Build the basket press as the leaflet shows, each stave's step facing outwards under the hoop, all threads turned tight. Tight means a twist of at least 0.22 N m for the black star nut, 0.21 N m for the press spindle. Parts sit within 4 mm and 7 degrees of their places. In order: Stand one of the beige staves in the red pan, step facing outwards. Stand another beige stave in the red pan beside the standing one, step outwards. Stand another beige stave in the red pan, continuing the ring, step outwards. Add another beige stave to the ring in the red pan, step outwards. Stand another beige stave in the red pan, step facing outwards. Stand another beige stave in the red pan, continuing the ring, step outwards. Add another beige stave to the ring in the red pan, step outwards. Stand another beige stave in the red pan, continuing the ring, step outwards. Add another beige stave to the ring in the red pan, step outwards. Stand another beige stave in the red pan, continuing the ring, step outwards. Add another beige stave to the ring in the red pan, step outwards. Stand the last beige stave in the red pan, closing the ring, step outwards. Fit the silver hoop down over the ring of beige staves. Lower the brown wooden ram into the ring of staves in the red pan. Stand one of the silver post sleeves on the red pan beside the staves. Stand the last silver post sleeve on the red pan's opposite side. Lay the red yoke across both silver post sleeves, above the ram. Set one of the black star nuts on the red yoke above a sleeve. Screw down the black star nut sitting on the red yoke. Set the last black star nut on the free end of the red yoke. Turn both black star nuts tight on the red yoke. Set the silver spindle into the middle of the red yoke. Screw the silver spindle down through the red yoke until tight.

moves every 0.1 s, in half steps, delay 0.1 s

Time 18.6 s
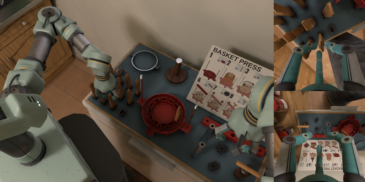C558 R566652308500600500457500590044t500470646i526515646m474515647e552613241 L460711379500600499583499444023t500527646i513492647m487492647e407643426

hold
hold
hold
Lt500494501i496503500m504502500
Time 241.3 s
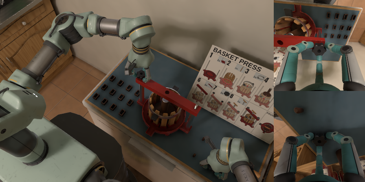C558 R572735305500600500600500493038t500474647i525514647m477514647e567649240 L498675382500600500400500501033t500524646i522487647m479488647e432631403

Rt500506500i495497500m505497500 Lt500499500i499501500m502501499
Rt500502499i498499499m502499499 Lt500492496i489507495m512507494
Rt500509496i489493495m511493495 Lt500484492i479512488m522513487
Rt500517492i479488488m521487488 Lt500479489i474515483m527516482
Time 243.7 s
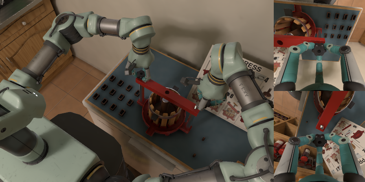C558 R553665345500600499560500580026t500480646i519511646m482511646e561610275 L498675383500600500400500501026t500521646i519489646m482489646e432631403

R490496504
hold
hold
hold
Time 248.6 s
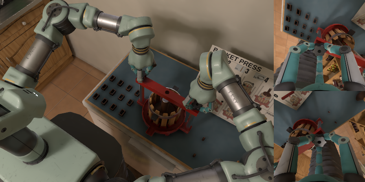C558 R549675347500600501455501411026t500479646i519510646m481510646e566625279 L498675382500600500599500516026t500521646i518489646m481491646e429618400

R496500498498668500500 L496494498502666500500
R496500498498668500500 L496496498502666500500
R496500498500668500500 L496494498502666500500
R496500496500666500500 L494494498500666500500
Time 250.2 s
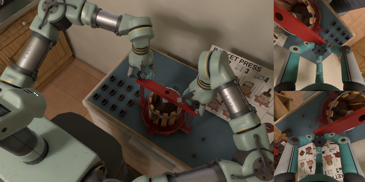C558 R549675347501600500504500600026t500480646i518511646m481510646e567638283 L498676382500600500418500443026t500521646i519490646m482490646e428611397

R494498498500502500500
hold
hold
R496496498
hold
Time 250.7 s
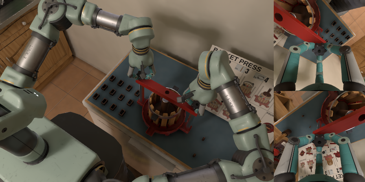C558 R549675347500600500505500600026t500479646i519510646m481510646e567638283 L498675382500600500417500444026t500521646i519490646m482490646e428611397

hold
hold
Rt499522489i481484488m523482484 L494494500500498500500
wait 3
Rt499521489i481486489m523484485 Lt499480490i479513487m523516485
R494498498500498500500t500510495i491492495m511491494 L494494500500496500500t500490496i489507495m512508494
R494500496500492500500t500499500i500500501m500500501 L494494500500492500500t500501500i500500501m500500501
R494500496500474500500t500498500i501501500m499501500 L494494500500474500500t500502500i501499500m499500500
R494500496500452500500t500498500i503501500m498501500 L496496498500450500500t500503499i502499499m497499499
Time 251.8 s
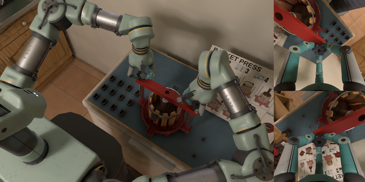C558 R549675347500600500503500600029t500478646i519512647m479511647e567638283 L498675383500600500418500442030t500523646i520489647m481489647e428611397

R496500498500416500500t500497500i504500499m498501499 L496498498500414500500t500503500i502498499m497499499
R496498498500384500500t500493500i507502500m495503500 L496498498500384500500t500506500i504497499m492497499
R498498500500360500500t500493500i507503500m495505500 L496498498500362500500t500506501i505496500m492497500
R496496500500350500500i506503500m496506500 L496498500500350498500i504496500
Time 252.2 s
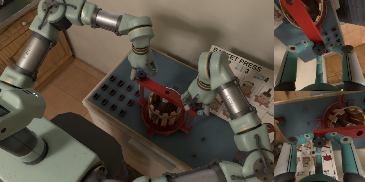C558 R549676347500600500460500592041t500472646i524514646m474513647e567636282 L498675382500600500451500413040t500528646i525487646m476486646e429611397

R496496500500346500500i502501500m498503500 L496498500500346498500i502498500m498499500
R496496500500344500500m501500500 L496498500500344498500m501500500
R498496498500344500500 L496498498500344500500i499500500
R498496498500344500500 L498498498500344500500
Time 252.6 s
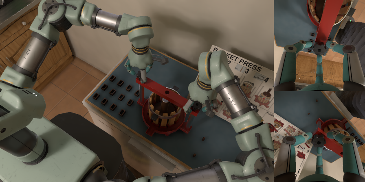C558 R548676347500600500403500524047t500469646i528516646m473516646e567631280 L498675383500600500539500408047t500531647i528484646m473485646e428612398

R498496498500344500500 L498498498500344500500
R496498498500344500500 L498498498500344500500
R496496500500344500500 L496498500500344498500e504520508
R496498500500344500500 L496498500500344498500
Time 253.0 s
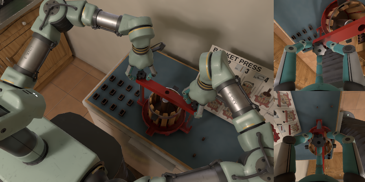C558 R549676347500600500411500453046t500469646i527516646m473516646e566628279 L498675382500600500590500457046t500531647i527484646m473485646e429613398

R496496500500344500500 L496498500500344498500
R496498500500344500500 L496498498500344500500
R496496498500344500500 L496498498500344500500
R496498498500344500500 L496496498500344500500
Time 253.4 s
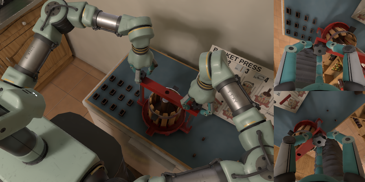C558 R548676347500600500484500401046t500469646i527516646m473516646e565624279 L498675383500600500588500547046t500531647i527484646m473485646e429616400

R498496498500344500500 L496498498500344500500
R496496498500344500500 L496498498500342500500
R498496500500344500500 L496498500500342498500
R496496500500344500500 L496498500500344498500e506526506
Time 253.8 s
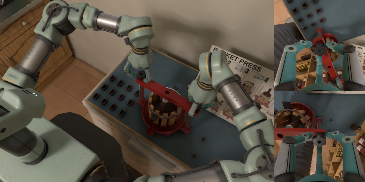C558 R549676347500600500554500416046t500469646i527516646m473516646e565621278 L498675382500600500535500594046t500531647i527484646m473485646e429618400

R496498500500344500500 L496498500500344498500
R496498498500344500500 L496498498500344500500
R496498498500344500500 L498498498500344500500
R498496498500344500500 L498496498500344500500
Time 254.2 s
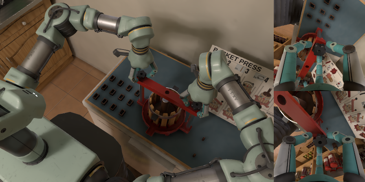C558 R549676347500600500600500492046t500469646i527516646m473516646e564619278 L498675383500600500446500584046t500531647i527484646m473485646e430622401

R496496498500344500500 L498498498500344498500
R496496500500352500500 L496498498500352498500e508534506
R496496500500390500500 L496498498500390498500
R496498500500434500500 L496498500498434500500
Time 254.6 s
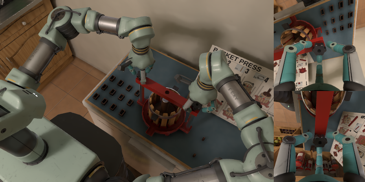C558 R548676347500600500577500564046t500469646i527516646m473516646e563617278 L498675382500600501403500523046t500531647i527484646m473485646e431626402

hold
hold
R498496498
L496498498
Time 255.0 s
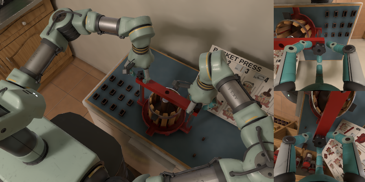C558 R548676347500600500568500574046t500469646i527516646m473516646e563616278 L498675383500600500400500510046t500531647i527484646m473485646e431627402

hold
R496496498500502500500t500503500i497498500m503498500 L496498498500502500500t500496500i497502500m503502500
R496496500500516500500t500511500i490495500m510494500 L496498498502516500500t500488500i491506500m510505500
R498496500500532500500i490495500 L496498498502532500500i491506500m510505500
R498498500500554500500t500500499i498499499m502499499 L496498498500554500500t500497499i497502499m503502499
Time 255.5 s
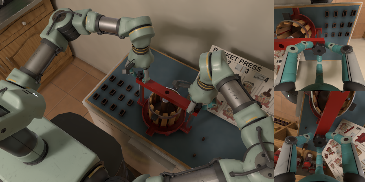C558 R549675347500600500572500569035t500476647i523513647m478513648e563616277 L498675383500600500401500516034t500524648i522487647m478487647e431627402

R498498498500574500500t500504497i490495495m510494494 L496498498500574500500t500492495i488507494m512507493
R496498498500596500500t500513493i482489489m519488488 L496498500500596500500t500484491i480512488m522512487
R496498498500614500500t500517492i477487486m523487486 L496496498500614500500t500482491i478513487m525513485
R494496498500634500500i479489488 L496496500500632498500t500489495i487509493m516509492
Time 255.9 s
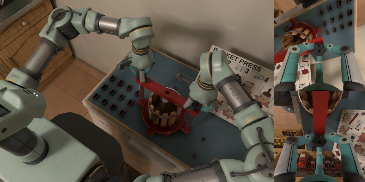C558 R549676347500600500592500538028t500478644i520510644m482511644e563617278 L498676382500600500414500551027t500521645i518488645m481489645e431625402

R494494498500648498500m519488488 L496494498500648500500t500490496m514508493
R494494498500658498500m519487488 L496494498500658500500
R496494498500664500500 L496496498500664500500
R496494498500666500500 L496496498500666500500
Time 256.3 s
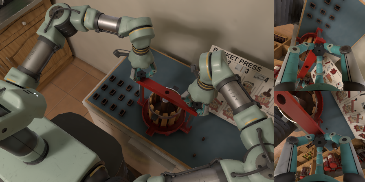C558 R549676347500600500593500463027t500479644i519510644m483511644e564620278 L498676383500600500473500596027t500521645i518489645m480489645e430622401

R496496498500668500500 L496496498500666500500
R496496498500668500500 L494496498500666500500t500487494i485510492m517509491
R496496498500668498500 L494496498500666500500t500488495i487510493m516509492
R496494498500666498500 L494496498500668500500
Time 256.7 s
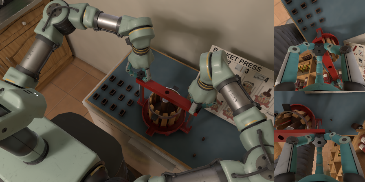C558 R549676347500600500531500405027t500478644i519510644m482511644e565622278 L498676383500600500557500582027t500521645i518489645m480490645e429618400

R496494498500666498500 L494496498500668500500t500486493i485511491m519510490
R496496498500666500500 L494496498500668500500t500484492i482512489m521511488
R496496498500668500500 L494496498500666500500t500483491i481513488m523511487
R496494498500668500500i479491489 L494496498500666500500
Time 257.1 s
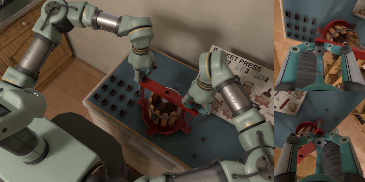C558 R549676347500600500446500416027t500478644i519510644m482510644e566626279 L498676383500600500600500508027t500521645i518489645m481490645e429615399

R496494498500668500500 L494496498500666500500m522511487
R496494496500666500500 L494494498502668500500
R496496496500666500500 L494494500502668500500e506496496
R496496496500666500500 L494496498502668500500
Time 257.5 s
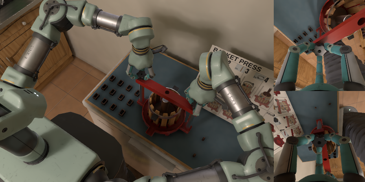C558 R549676347500600500401500488027t500478644i518511644m482510644e567629280 L498676382500600500569500428027t500521645i518490645m481490645e429613398

R496496498500668500500 L494496500500666500500
R496496498500668500500 L494496500500666500500
R494494498500668500500 L494494500500666500500
R494494498500666500500 L494494500502666500500
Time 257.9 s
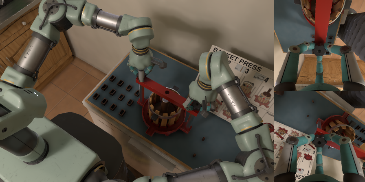C558 R549676347500600500436500577027t500479644i518511644m482510644e567635281 L498676382500600500478500403027t500521645i519490645m482490645e428612398

R494494498500658500500 L494494500502658500500
R494494498500618500500 L494494500502618500500
R494494496500570500500 L494494500502572500500
Lm520512488
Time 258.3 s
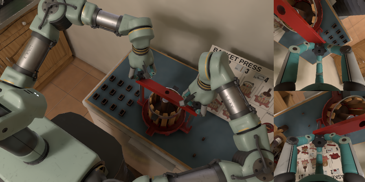C558 R549676347500600500500500600027t500479644i518511644m482510644e567638282 L498676382500600500421500439027t500521645i519490645m482489645e428611397

hold
hold
hold
L494494500500498500500
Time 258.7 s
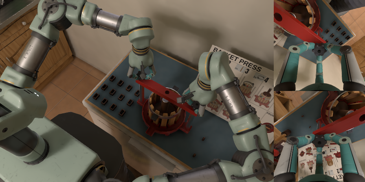C558 R549676347500600500505500600027t500479644i518511644m482511644e568639282 L498676382500600500417500444027t500521645i519490645m482490645e428610397

R496496498500500500500 L494496498500500500500
hold
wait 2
R496494498500496500500t500512494i483491491m518489490 L494496500500496500500t500486494i483511490m517511490
R494494498500492500500t500505498i493496497m508495497 L494494500500490500500t500494498i493505497m508505497
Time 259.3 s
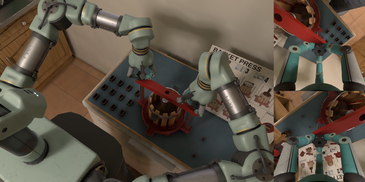C558 R549676347500600500505500600027t500479644i518511644m482511644e568639282 L498676382500600500417500444027t500521645i518489645m481489645e428611397

R494494498500474500500t500499500i501500500m499500500 L494494500500472500500t500501500i501500500m499500500
R494494498500450500500t500498500i501501500m499501500 L494494500500448500500t500502500i501499500m498499500
R496494498500414500500t500497500i503501500m498502500 L496496498500414500500t500503500i502498500m497499500
R496496498500384500500t500497500i503501500m498502500 L496496498500382500500t500503500i502498500m497499500
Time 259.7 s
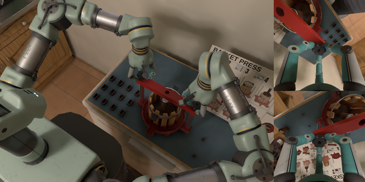C558 R549676347500600500490500599032t500477644i520513645m479511645e567638282 L498676383500600500427500432032t500524645i522489646m480487645e428610397

R496496498500362500500t500494501i507503501m494505500 L496498498500362500500t500506500i505496500m494497500
R496498500500350500500t500493501i508503501m494506500 L496498500500350500500t500506501i506495501m493497501
R496496500500346500500t500494502m494506501 L496498500500346500500t500505501i505495501m493497501
R496498500500344500500t500496501m497503501 L496498500500344498500t500503501m497499501
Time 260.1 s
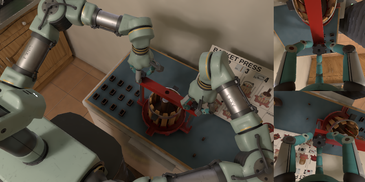C558 R549676347500600500421500561048t500469646i528516646m472517646e567633281 L498676382500600500499500400047t500530646i528484646m472484646e429611397

R498496498500344500500m499500501 L498498498500344498500i500499500
R498496498500344500500 L498498498500344498500t500501500
R498496498500344500500t500499500 L496498498500344500500t500501500i499501500
R496498498500344500500i500500501 L496498500500344500500
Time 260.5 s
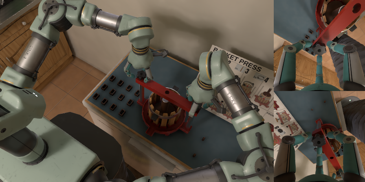C558 R549676347500600500400500493051t500467646i529517646m470517647e567630280 L498676382500600500566500425050t500532647i529483647m471484647e429612398

R496498498500344500500 L496498500500344500500
R496498500500344500500 L496496498500344500500
R496496500502344500500 L496496498500344500500e506520506
R496496500500344500500 L496496498500344500500
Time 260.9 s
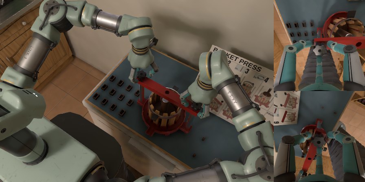C558 R549676347500600499438500422052t500466646i529517647m470517647e566626279 L498675382500600500600500497049t500533647i528484647m471484647e429613398

R496496498500344500500 L496498500500344500500
R496498498500344500500 L498498500500344498500
R498496498500344500500 L496498500500344500500
R498496498500344500500 L498498498500344500500
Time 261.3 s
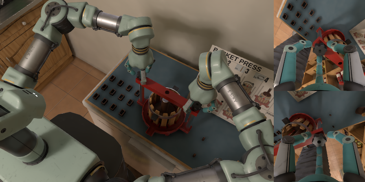C558 R549676347500600500525500403052t500466646i529517647m470517647e565622278 L498675383500600500562500578049t500533647i528484647m471484647e429617400

R498496498500344500500 L496498498500344500500
R496496500500344500500 L496498498500342500500
R496498500500344500500 L496498498500344498500
R496496500500344500500 L496498498500344500500
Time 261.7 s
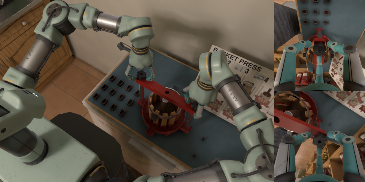C558 R549676347501600500588500453052t500466646i529517647m470517647e564620278 L498675382500600500484500599049t500533647i528484647m471484647e429619400

R496498498500344500500 L496498500500344500500
R496496500500344500500 L496498500500344500500
R496498498500344500500 L498498498500344500500
R496498500500350500500 L498496498500350498500e508530506
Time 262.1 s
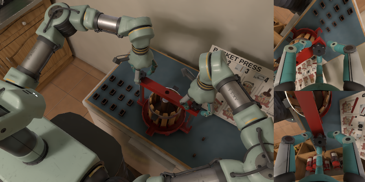C558 R549676347500600500597500523052t500466646i529517647m470517647e564618278 L498676383500600500423500564049t500533647i528484647m471484647e430621401

R498496498500390500500 L498498498500388500500
R496496498498434500500
hold
hold
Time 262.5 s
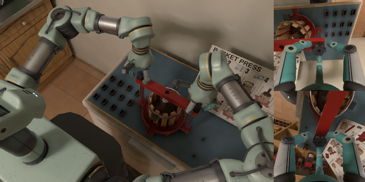C558 R549676347500600500569500573052t500466646i529517647m470517647e563616278 L498675382500600500401500511049t500533647i528484647m471484647e431625402

hold
hold
R498496500502504500500t500503500i496498500m504498500 L496498498500516498500t500496500i496502500m504502500
R498496500502510500500t500511500i489494500m511494500 L496498500500532498500t500488500i490506500m511506500
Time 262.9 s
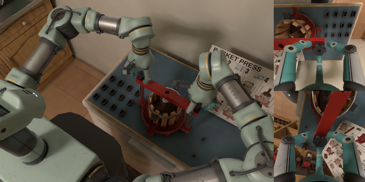C558 R549676347500600500568500573050t500467646i528516647m471517647e563616278 L498676382500600500401500511048t500532647i527484647m472484647e431625402

R498498500502522500500t500511500i489494500 L496498500500556498500t500488500i490506500
R498498500500538500500t500511501i495497500m509494500 L496498500500574500500t500498499i497502499m504502499
R496498498500556500500t500504500i499499499 L496498498500596500500t500492497i488507495m511506495
R496498498500574500500t500502499i493496498m505497498 L496498498502614500500t500484492i480513488m521512488
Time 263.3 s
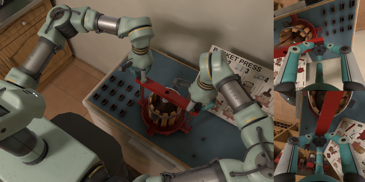C558 R549676347500600500579500561031t500478647i521512647m480512648e563617278 L498676383500600500410500544030t500523646i520488646m480489646e430623402

R496498498500596500500t500510495i483491492m514491492 L496496498502634500500t500485494i481513490m520511490
R496498498500614500500t500515493i478488489m519488489 L496496500500648500500i483511491m518510491
R496496498500634500500 L494496498500658500500
R496496498500648500500t500515493i477489488m519487489 L496496498500664500500i482512490m519510490
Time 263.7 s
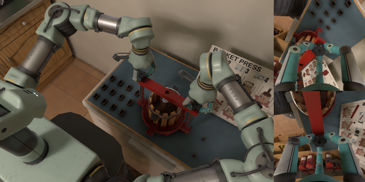C558 R549676347500600500599500511027t500479646i520510647m482511646e564619278 L498676383500600500463500593027t500521646i519489646m481489646e429620401

R496496498500658500500t500516492i477489487m519487488 L494496498500666500500t500487494i483511491m517509491
R496496498500662500500m520487488 L494496498500666500500t500485493i481513489m520511489
R496496498500664500500t500518491i475487485m523486486 L494496498502666500500t500483492i479514487m523512487
R496496498500666500500t500519490i474486484m524485484 L494496498502666500500t500481491i477516485m525513485
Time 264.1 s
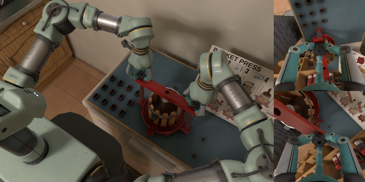C558 R549676347500600500574500433027t500479646i519510646m482511646e565621278 L498676382500600500548500588027t500521646i518489646m481490646e429617400

R496496498500666500500t500520490i473486484m525485484 L494496498502668500500
R496496498500666500500 L494496498500668500500
R496496498500666500500m524485484 L494496500500668500500
R496496498500666500500 L494496500500666500500
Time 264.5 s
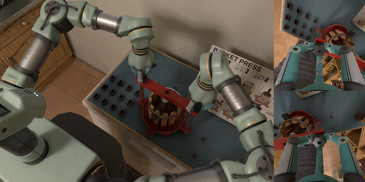C558 R549676347500600501496501400026t500479646i519510646m482510646e566624278 L498676382500600500598500519026t500521646i518489646m481490646e429614399

R496496498498666500500 L496496500500666500500
R496496498498666500500 L496496500502666500500
R496496498498666500500 L496496500502666500500
R496496498500666500500 L494496500502668500500
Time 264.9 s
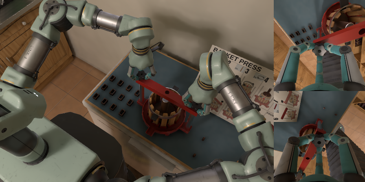C558 R549676347500600500421500439026t500479646i518510646m482510646e566628279 L498676382500600500577500436026t500521646i518490646m481490646e429612398

R496496498500666500500 L494496498502668500500
R496496498500666500500 L494496498500668500500
R496496498500666500500 L496496498500666500500
R496496498500666500500 L496496500502666500500
